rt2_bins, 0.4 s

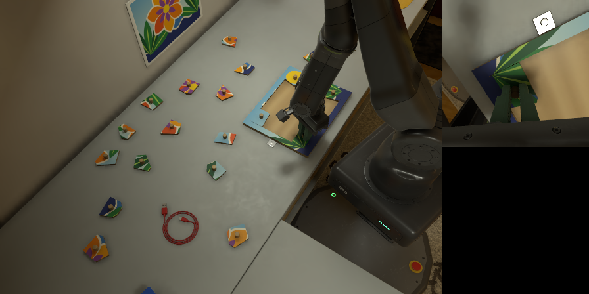R 115 -264 28, 0 0 -100, -11 -99 0, 11. Base. Camera 653 114 937, -30 -47 -83, -77 63 -8

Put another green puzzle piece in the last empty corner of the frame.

0 128 128 128 128 128 128 200 128 128 128
